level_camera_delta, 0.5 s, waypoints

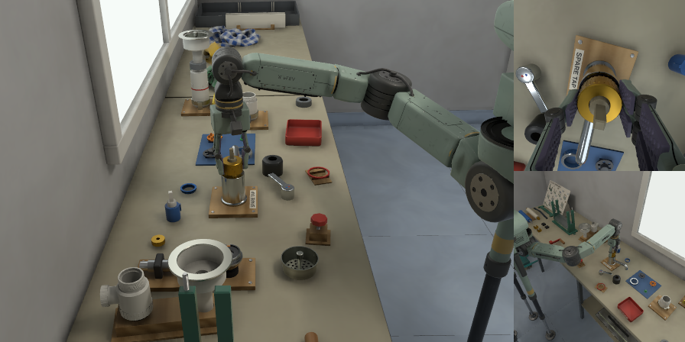R -72 620 1117, 0 100 0, -97 0 -24, 48. Base. Camera 738, -1 50 87, 100 2 0

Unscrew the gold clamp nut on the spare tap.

R500501500500464500515 B500500500
